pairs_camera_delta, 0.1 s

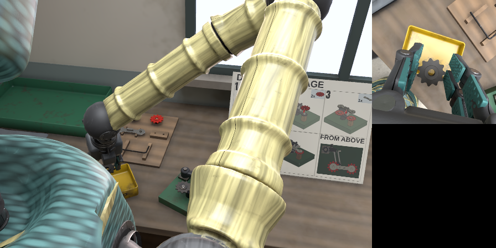R -221 107 1097, -15 49 86, 92 -25 30, 45. Camera 897, -1 -78 -62

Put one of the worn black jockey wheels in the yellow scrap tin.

position x=-5 y=+3 z=+7 grip=-10
